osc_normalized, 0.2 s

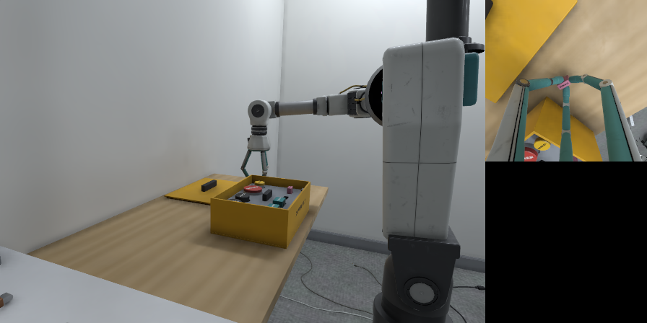R 491 -475 33, -1 0 -100, -95 -31 1, 12, tips 0 -13 199, 11 6 199, -11 7 200. Base. Camera 79 539 343, 42 -89 -19, -90 -43 2

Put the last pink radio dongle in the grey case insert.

[-0.010, 0.005, 0.235, 0.000, 0.000, 0.000, 1.00, 0.000, 0.000, 0.000, 0.000, 0.000, 0.000, 0.000, 0.000, 0.000, 0.000, 0.000, 0.000]
